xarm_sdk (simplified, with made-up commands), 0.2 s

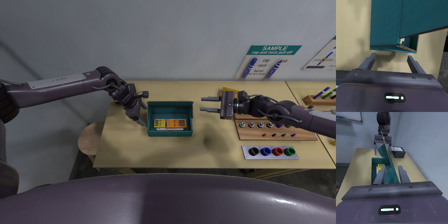R 475 -157 1024, 27 92 -30, 94 -19 28, 36. L 488 126 901, 0 -34 -94, -100 -1 0, 90. Base. Head 0 58. Camera 125 -1 1525, 53 0 -85, 0 -100 0
right.set_servo_cartesian([475.1, -157.2, 1024.3, 137.0, -65.8, 119.3])
right.set_gripper_position(278)
left.set_servo_cartesian([488.3, 126.2, 901.1, -180.0, -19.8, -89.7])
left.set_gripper_position(696)
base.move(0.0, 0.0, 0.0)
head.move(0.1, 58.1)

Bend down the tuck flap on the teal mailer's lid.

right.set_servo_cartesian([476.1, -149.2, 1038.9, 126.9, -64.5, 135.8])
left.set_servo_cartesian([488.4, 125.0, 899.7, -180.0, -19.8, -90.4])
base.move(0.0, -0.1, 0.0)
